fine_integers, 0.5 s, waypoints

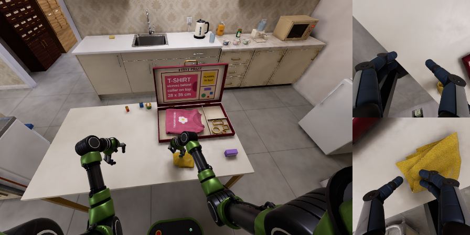R 547 -56 66, -1 0 -100, -43 -90 1, 33, tips 0 -26 145, 12 24 147, -12 25 146. L 502 294 183, 0 0 -100, 76 -65 0, 59, tips 0 39 145, 12 -37 146, -12 -37 146. Base. Head -6 49. Camera 111 -7 937, 65 -7 -75, -10 -100 0
54728,-5576,6586,30582,-6936,-80,3323,0,-2596,14500,1152,2422,14661,-1151,2452,14644,50198,29389,18285,28527,13083,11,5932,0,3910,14525,1151,-3714,14646,-1152,-3750,14649,0,0,0,-989,8510

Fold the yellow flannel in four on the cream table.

54664,-5440,4288,28627,-7465,-788,2356,0,-2026,14397,1152,1836,14555,-1152,1866,14540,50212,29401,18274,28527,13083,11,5945,0,3884,14523,1151,-3749,14650,-1151,-3785,14653,18,-1,0,-981,8509
